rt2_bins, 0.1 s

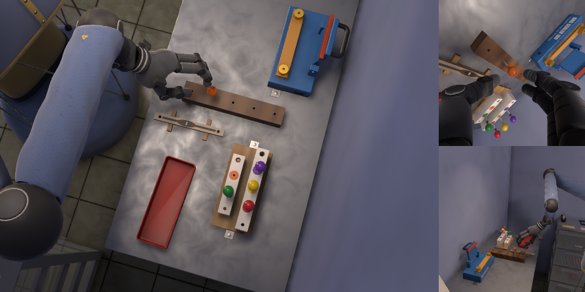R 581 150 924, 54 32 -78, 32 78 54, 40, tips 0 -32 177, 15 30 178, -15 30 178. Base. Camera 871 -127 2225, -11 14 -98, 81 59 -1

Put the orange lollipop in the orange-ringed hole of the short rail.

0 129 129 126 128 128 128 189 128 128 128 128 128 128 128 128 128 128 128 128
